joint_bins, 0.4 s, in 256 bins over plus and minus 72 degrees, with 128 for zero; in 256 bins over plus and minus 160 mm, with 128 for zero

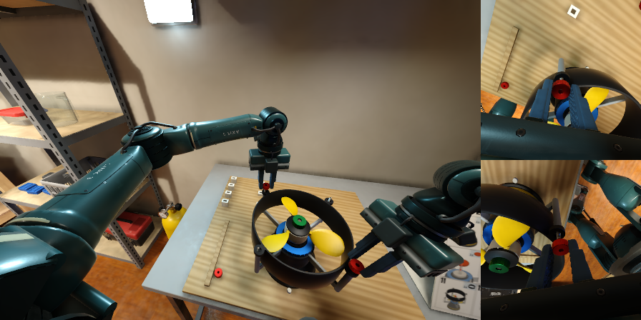R joints 86 55 -80 122 -71 83 125, 344 -136 244, -18 33 -93, -86 -52 -2, 22. L joints 89 25 -82 83 -90 97 83, 508 93 239, -2 -2 -100, 41 -91 1, 24. Torso joints 435. Base. Camera 113 32 583, 79 30 -54, 35 -94 0

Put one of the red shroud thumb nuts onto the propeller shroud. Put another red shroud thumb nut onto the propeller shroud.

126 128 127 127 126 127 127 28 127 128 127 127 127 126 127 33 128 128 128 128
